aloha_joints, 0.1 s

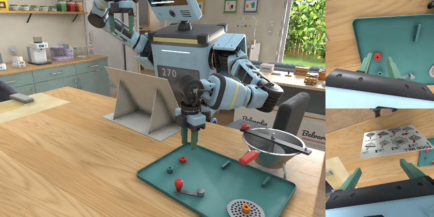R joints 140 33 -79 97 -51 115 -104, 332 -152 443, 0 0 -100, 0 100 0, 110. L joints 75 50 -58 97 75 -103 20, 481 316 75, -1 0 -100, 36 93 0, 42. Torso joints 501. Base. Camera 1164 715 498, -75 -57 -35, -60 80 0
[1.313, 0.867, -1.015, 1.687, 1.305, -1.802, 0.346, 0.38, 2.449, 0.575, -1.374, 1.687, -0.883, 2.009, -1.812, 1.00, 0.501, 0.000, 0.000, 0.000]

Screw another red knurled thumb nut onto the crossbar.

[1.297, 0.807, -1.027, 1.625, 1.258, -1.773, 0.438, 0.38, 2.450, 0.575, -1.373, 1.689, -0.881, 2.008, -1.810, 1.00, 0.501, 0.000, 0.000, 0.000]
